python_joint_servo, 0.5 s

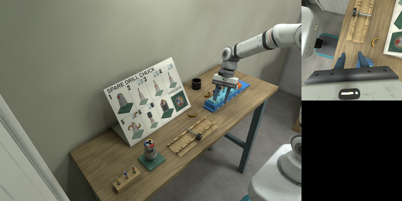R joints 11 13 113 23 68 -132, 471 3 1012, -13 39 -91, 94 33 1, 40. Torso joints 456. Base. Camera 3 753 1690, 65 -45 -61, -63 -77 -9
arm.servo_j([0.190, 0.232, 1.980, 0.401, 1.179, -2.300])
arm.gripper.move(0.040)
torso.move(0.456)
base.move(0.000, 0.000, 0.000)

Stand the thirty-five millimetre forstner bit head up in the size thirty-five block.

arm.servo_j([-0.245, 0.163, 2.079, 0.011, 0.897, -2.307])
